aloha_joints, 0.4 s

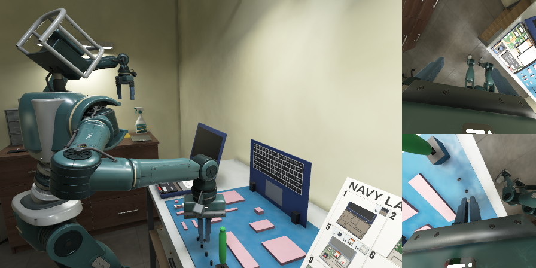R joints 101 133 -111 115 -102 81 122, 135 -571 61, 1 0 -100, -66 75 -1, 6. L joints 142 37 -124 80 -52 99 -146, 472 250 406, 0 0 -100, 0 -100 0, 110. Torso joints 406. Base. Camera -335 -930 490, 77 60 -21, 62 -79 -1
[2.471, 0.644, -2.159, 1.401, -0.906, 1.723, -2.544, 1.00, 1.760, 2.327, -1.934, 2.000, -1.784, 1.418, 2.130, 0.06, 0.406, 0.000, 0.000, 0.000]

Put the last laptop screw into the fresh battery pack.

[2.469, 0.645, -2.159, 1.404, -0.907, 1.720, -2.544, 1.00, 1.751, 2.192, -1.968, 2.262, -1.813, 1.450, 2.027, 0.04, 0.408, 0.000, 0.000, 0.000]
